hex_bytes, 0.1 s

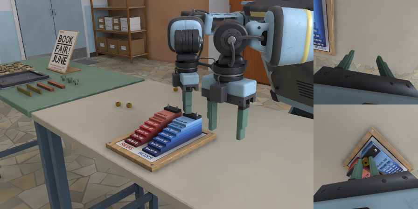R 80 342 915, -1 100 1, 11 1 -99, 19. L 146 298 652, -1 100 0, 68 1 -73, 66. Base. Camera 434, -2 33 94, 100 5 0

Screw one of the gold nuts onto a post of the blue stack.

8008008007F67FFAAFFF980080080080080080066A800800800
